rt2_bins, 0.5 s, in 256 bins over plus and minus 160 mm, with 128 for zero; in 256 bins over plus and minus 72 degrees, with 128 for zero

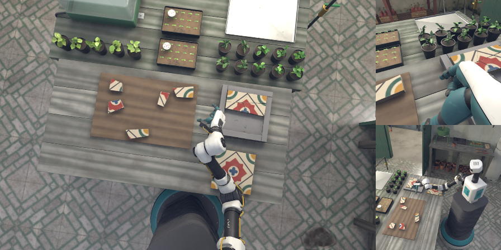R 573 -423 915, 56 21 -80, 28 -96 -5, 62, tips 15 -6 124, 15 99 126, 6 44 74, -10 41 66, -22 39 60. Base. Camera 461 -257 2042, 9 -5 -99, -48 -88 0

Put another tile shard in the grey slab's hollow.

0 124 180 129 126 115 82 91 128 128 128 128 128 128 128 128 128 128 128 128 128 128 128 128 128 128
